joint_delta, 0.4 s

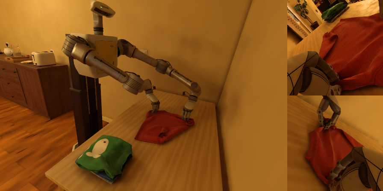R joints 69 0 -101 94 40 -104 145, 479 148 777, 3 -2 -100, 88 -48 4, 0, tips 18 48 131, 27 59 136, 6 58 134, -11 54 132. L joints 64 31 -66 45 117 -67 -85, 721 170 777, 0 -4 -100, 11 99 -4, 0, tips 19 -49 131, 24 -63 136, 6 -59 134, -11 -57 131. Torso joints 742. Base. Camera 777 -768 1313, -37 84 -39, 90 43 8

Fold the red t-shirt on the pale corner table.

R509511511521507494495500t502522489i495483493m500493497r500500500 L504522493547495514537500t502480490i498519492m500506498r500500500 B500500500
